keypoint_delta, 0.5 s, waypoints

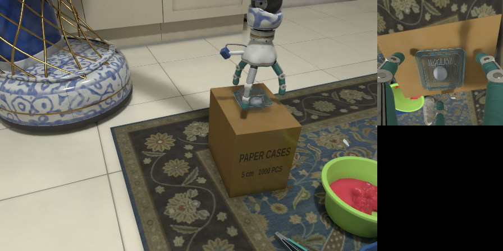R 182 405 740, 0 100 0, 46 0 89, 140, tips 0 -79 147, 68 39 147, -67 39 147. Camera 693, 0 58 82, 100 0 0

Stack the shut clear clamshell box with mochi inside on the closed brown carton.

R500416499496499495501500503t500500500i500500500m499500500
